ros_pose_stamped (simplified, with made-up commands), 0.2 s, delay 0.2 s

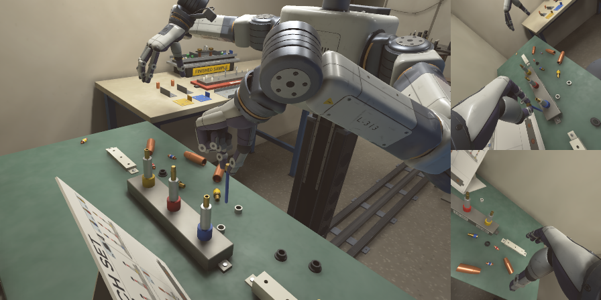R 430 -260 262, 0 0 -100, 100 0 0, 96, tips 15 -12 123, 21 106 124, 4 106 125, -13 107 122, -28 104 102. L 571 171 233, 1 0 -100, 0 100 0, 0, tips 15 -36 124, 16 -57 126, 7 -45 63, -10 -43 56, -22 -42 51. Base. Camera 879 488 502, -60 -64 -48, -75 66 7
right_pose: {position: {x: 0.4304, y: -0.2603, z: 0.2623}, orientation: {x: 0.706, y: 0.708, z: 0.000, w: 0.000}}
right_gripper: {position: 0.0960}
right_thumb: {thumb_x: 0.0150, thumb_y: -0.0121, thumb_z: 0.1230}
right_index: {index_x: 0.0211, index_y: 0.1057, index_z: 0.1242}
right_middle: {middle_x: 0.0040, middle_y: 0.1064, middle_z: 0.1253}
right_ring: {ring_x: -0.0125, ring_y: 0.1068, ring_z: 0.1216}
right_little: {little_x: -0.0282, little_y: 0.1044, little_z: 0.1022}
left_pose: {position: {x: 0.5711, y: 0.1705, z: 0.2330}, orientation: {x: 0.000, y: 1.000, z: 0.001, w: 0.004}}
left_gripper: {position: 0.0000}
left_thumb: {thumb_x: 0.0153, thumb_y: -0.0364, thumb_z: 0.1240}
left_index: {index_x: 0.0162, index_y: -0.0565, index_z: 0.1256}
left_middle: {middle_x: 0.0065, middle_y: -0.0450, middle_z: 0.0628}
left_ring: {ring_x: -0.0104, ring_y: -0.0426, ring_z: 0.0558}
left_little: {little_x: -0.0221, little_y: -0.0422, little_z: 0.0511}
base: {forward: 0.0000, left: 0.0000, turn_left: 0.000}

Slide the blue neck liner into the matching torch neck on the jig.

right_pose: {position: {x: 0.4301, y: -0.2602, z: 0.2620}, orientation: {x: 0.706, y: 0.708, z: 0.000, w: 0.000}}
right_thumb: {thumb_x: 0.0149, thumb_y: -0.0120, thumb_z: 0.1231}
right_index: {index_x: 0.0211, index_y: 0.1056, index_z: 0.1243}
right_middle: {middle_x: 0.0039, middle_y: 0.1063, middle_z: 0.1253}
right_ring: {ring_x: -0.0126, ring_y: 0.1067, ring_z: 0.1216}
right_little: {little_x: -0.0282, little_y: 0.1043, little_z: 0.1022}
left_pose: {position: {x: 0.5759, y: 0.1252, z: 0.2384}, orientation: {x: 0.000, y: 1.000, z: -0.001, w: 0.005}}
left_thumb: {thumb_x: 0.0163, thumb_y: -0.0477, thumb_z: 0.1202}
left_index: {index_x: 0.0177, index_y: -0.0463, index_z: 0.1222}
left_middle: {middle_x: 0.0065, middle_y: -0.0445, middle_z: 0.0630}
left_ring: {ring_x: -0.0106, ring_y: -0.0429, ring_z: 0.0558}
left_little: {little_x: -0.0217, little_y: -0.0421, little_z: 0.0509}
base: {forward: -0.0001, left: 0.0000, turn_left: 0.000}
